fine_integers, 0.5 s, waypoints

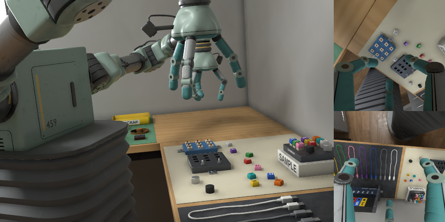R 452 -18 286, 0 0 -100, 0 100 0, 142, tips 0 -82 147, 71 41 147, -71 41 147. L 319 473 185, 0 0 -100, 99 13 0, 64, tips 0 48 147, 31 -18 138, -31 -18 138. Base. Camera 662 -716 374, -37 91 -18, 93 36 -9
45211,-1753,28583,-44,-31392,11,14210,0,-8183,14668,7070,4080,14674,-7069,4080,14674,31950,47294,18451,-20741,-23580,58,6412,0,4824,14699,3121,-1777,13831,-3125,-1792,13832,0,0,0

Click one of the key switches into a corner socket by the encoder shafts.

45233,-1773,28575,-45,-31394,31,14210,0,-8180,14669,7068,4079,14675,-7068,4079,14675,30775,50829,13459,-8505,-30262,12,3113,0,2642,13297,1952,-1108,13227,-1957,-1114,13228,-10,13,1
